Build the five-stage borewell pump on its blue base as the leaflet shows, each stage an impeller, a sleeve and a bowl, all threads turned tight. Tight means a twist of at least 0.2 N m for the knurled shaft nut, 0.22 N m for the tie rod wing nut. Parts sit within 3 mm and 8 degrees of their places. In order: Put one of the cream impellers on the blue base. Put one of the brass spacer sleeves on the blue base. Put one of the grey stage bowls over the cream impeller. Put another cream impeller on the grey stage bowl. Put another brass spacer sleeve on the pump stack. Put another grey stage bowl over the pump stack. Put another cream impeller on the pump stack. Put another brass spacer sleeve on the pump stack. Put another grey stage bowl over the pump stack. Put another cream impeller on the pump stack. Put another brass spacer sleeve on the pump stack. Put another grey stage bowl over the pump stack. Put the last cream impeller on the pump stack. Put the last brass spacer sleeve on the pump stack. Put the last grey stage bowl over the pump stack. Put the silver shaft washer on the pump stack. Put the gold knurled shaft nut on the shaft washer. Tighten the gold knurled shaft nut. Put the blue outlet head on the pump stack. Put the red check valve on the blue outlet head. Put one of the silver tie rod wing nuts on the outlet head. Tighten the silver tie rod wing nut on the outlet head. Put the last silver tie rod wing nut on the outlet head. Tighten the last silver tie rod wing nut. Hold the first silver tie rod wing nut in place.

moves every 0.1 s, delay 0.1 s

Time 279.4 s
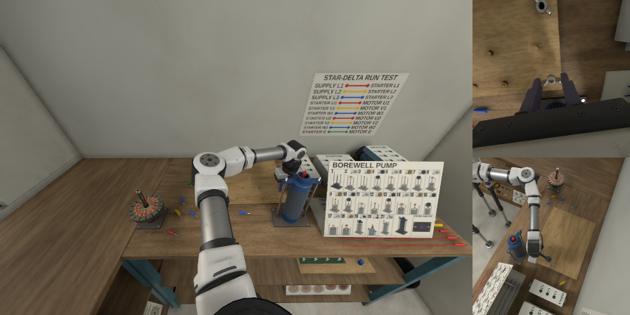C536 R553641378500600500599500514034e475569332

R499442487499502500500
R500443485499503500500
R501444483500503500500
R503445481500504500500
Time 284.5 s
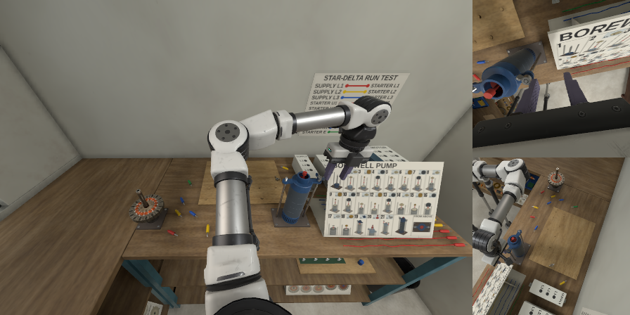C536 R579593346500600500600500500043e491547330

R481500496
R481500506
R484500515
R491500522
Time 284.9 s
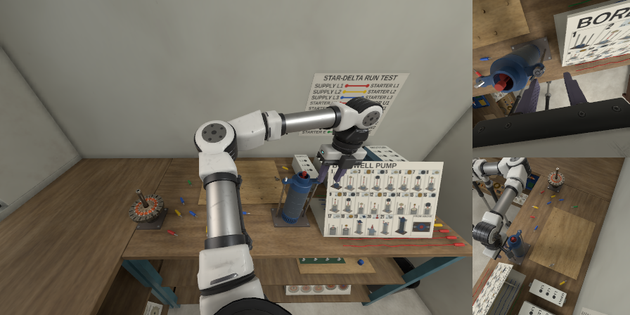C536 R572593346501600500600499500043e484546329

R500501525
R509501522
R516501514
R520500504
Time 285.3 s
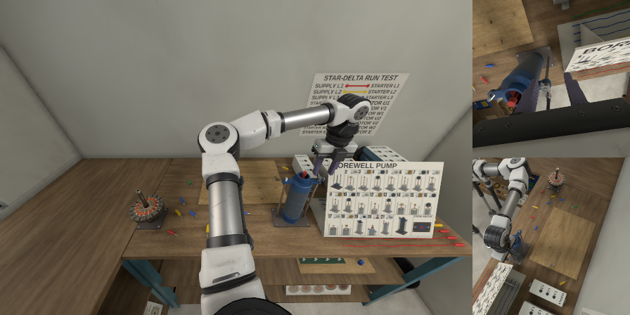C536 R574593355500600499600500501044e488548330

R519500494
R515500484
R508500477
R499500475
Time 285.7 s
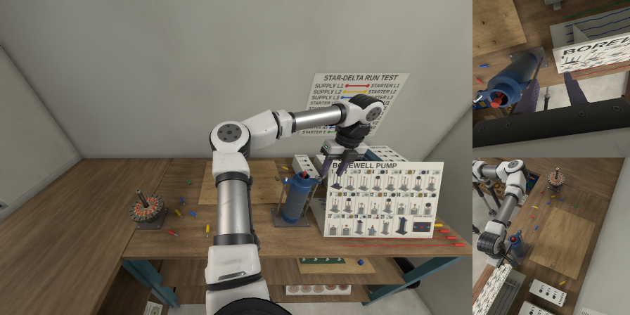C536 R580593351500600500600500500044e492547330

R491500478
R484500486
R481500496
R481500507e485506500
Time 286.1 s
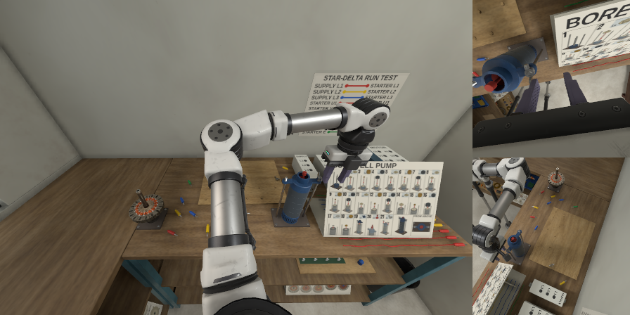C536 R575593344501600500600499500043e485546329

R485500516e491506501
R492500523
R500501525
R509501522
